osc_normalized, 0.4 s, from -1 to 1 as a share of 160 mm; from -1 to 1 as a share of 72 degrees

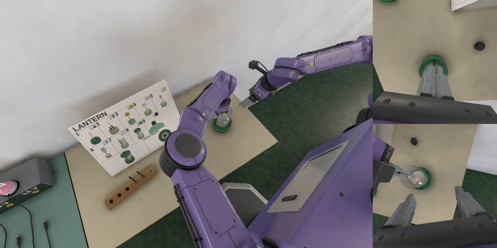R 414 -246 214, 33 7 -94, 21 -98 0, 82. L 476 -121 137, 1 1 -100, 91 -42 0, 4. Base. Camera 249 238 814, 37 -30 -88, -67 -74 -3

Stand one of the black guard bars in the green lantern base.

[0.000, 0.000, 0.000, 0.000, 0.000, 0.000, -0.75, 0.000, 0.000, 0.000, 0.000, 0.000, 0.000, 1.00, 0.000, 0.000, 0.000]
